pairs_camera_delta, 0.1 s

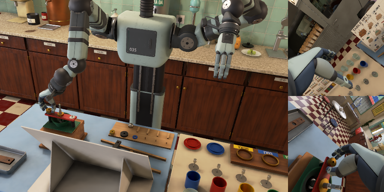R -407 56 1075, -5 85 52, -88 -28 38, 33, tips 12 17 104, 21 62 106, 6 62 105, -8 34 55. L 243 -89 832, -6 86 51, 25 -48 84, 81, tips 13 10 103, 18 -89 104, 3 -89 105, -11 -90 102. Base. Camera 776, 6 -86 -51

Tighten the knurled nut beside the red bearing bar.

R: position x=+1 y=-1 z=+0 rotation rx=+1.3 ry=-23.1 rz=-14.0 grip=+1 thumb thumb_x=+0 thumb_y=+0 thumb_z=+0 index index_x=+0 index_y=+1 index_z=+0 middle middle_x=+0 middle_y=+0 middle_z=+0 ring ring_x=+0 ring_y=+0 ring_z=+0 | L: position x=+0 y=+0 z=+0 rotation rx=+0.0 ry=+0.0 rz=-0.1 | base forward=+0 left=+0 turn_left=+0.0
